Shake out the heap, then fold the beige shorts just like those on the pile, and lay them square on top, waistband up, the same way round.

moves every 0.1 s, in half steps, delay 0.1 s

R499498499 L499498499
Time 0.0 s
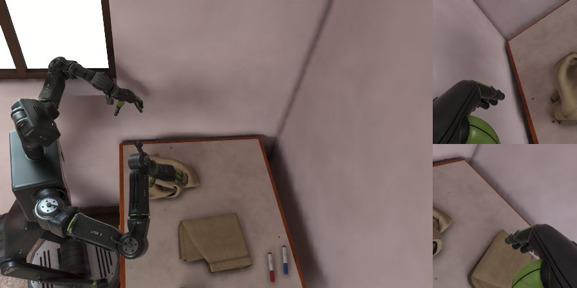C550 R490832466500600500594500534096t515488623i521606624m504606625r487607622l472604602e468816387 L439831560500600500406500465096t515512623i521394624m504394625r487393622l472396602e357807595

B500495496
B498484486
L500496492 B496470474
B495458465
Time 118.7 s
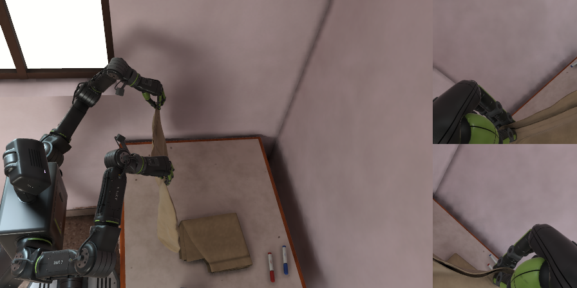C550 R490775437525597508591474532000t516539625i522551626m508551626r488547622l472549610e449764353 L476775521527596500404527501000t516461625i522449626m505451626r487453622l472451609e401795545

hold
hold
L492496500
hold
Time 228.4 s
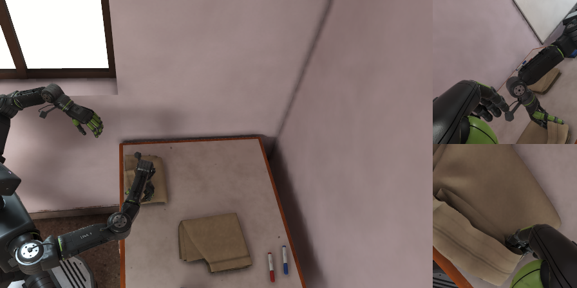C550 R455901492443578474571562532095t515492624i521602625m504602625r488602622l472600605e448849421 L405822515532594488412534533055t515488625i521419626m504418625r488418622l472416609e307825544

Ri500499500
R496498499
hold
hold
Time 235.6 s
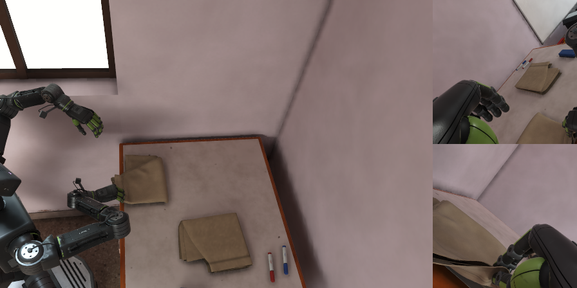C550 R438903488557579523573439530000t517539625i523553627m508550626r488547622l472549609e447852424 L405822515532594488412534533055t515488625i521419626m504418625r488418622l472416609e307825544

R496514496505510483500e438432579
R498508496504506490500e457462548
hold
hold
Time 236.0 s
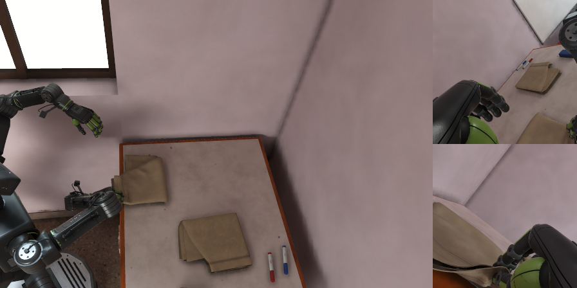C550 R437905488566572523567430524000t517539625i523553627m508550626r488547622l472549609e436840438 L405822515532594488412534533055t515488625i521419626m504418625r488418622l472416609e307825544

hold
hold
hold
hold
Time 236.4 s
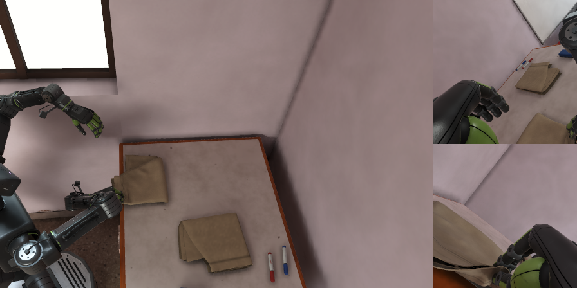C550 R437905488566572523568431524000t517539625i523553627m508550626r488547622l472549609e436840438 L405822515532594488412534533055t515488625i521419626m504418625r488418622l472416609e307825544

R499498499
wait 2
R499502499
R497506497500502500500
R496508496500504503500
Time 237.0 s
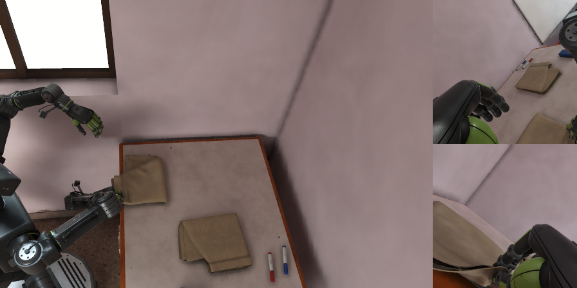C550 R437905488565572523568431524000t517539625i523553627m508550626r488547622l472549609e435840438 L405822515532594488412534533055t515488625i521419626m504418625r488418622l472416609e307825544

R496510496
R496512496500502503500
R494512497
R494510497499502501500e493506507
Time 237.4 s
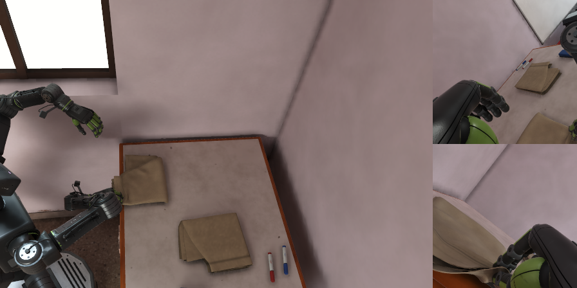C550 R436908488565573521570432523000t517539625i523553627m508550626r488547622l472549609e435843439 L405822515532594488412534533055t515488625i521419626m504418625r488418622l472416609e307825544

R496508496499502501500e494502506
hold
hold
hold
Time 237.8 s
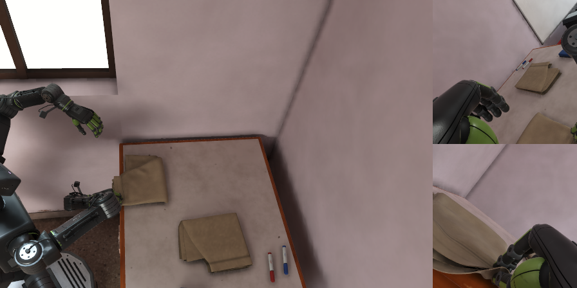C550 R435910487564574520570433523000t517539625i523553627m508550626r488547622l472549609e434844440 L405822515532594488412534533055t515488625i521419626m504418625r488418622l472416609e307825544

hold
hold
R501498496
hold
R500498497
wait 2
R499498499501502501500t503536481i496477489m497489494r499502500l500502500
Rt500516492i497493496m497501497r499508500l499507501
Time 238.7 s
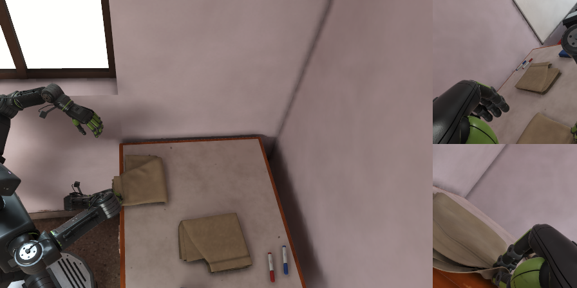C550 R436910487564574520570433523000t517539625i523553627m508550626r488547622l472549609e434844440 L405822515532594488412534533055t515488625i521419626m504418625r488418622l472416609e307825544

Rt499491499i499512499m497517499r499518501l498519501
Rt499482500i499518499m500521500r500520501l500521500
Rt499478501i500519499m500520500r501513500l501514499
R497498497499500501500t499485500i500512499m500510500r501509499l501507499
